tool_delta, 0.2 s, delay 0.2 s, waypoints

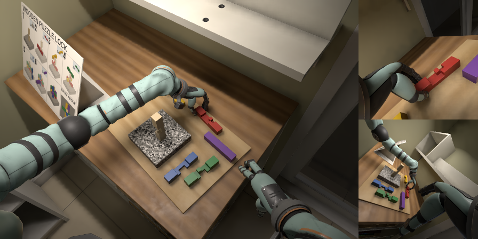R 120 555 177, -8 95 29, -26 -30 92, 81, tips 13 -10 103, 18 89 104, 3 90 105. L 26 740 521, 15 97 -22, -83 0 -55, 22, tips 13 -20 105, 18 -55 106, 4 -54 106. Base. Camera 1507, -5 84 55, 100 6 0

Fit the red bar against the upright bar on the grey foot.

R499500501500500500500t500500500i500500500m500500500 L503499491500500500483t501480495i499513496m500503498 B500500500
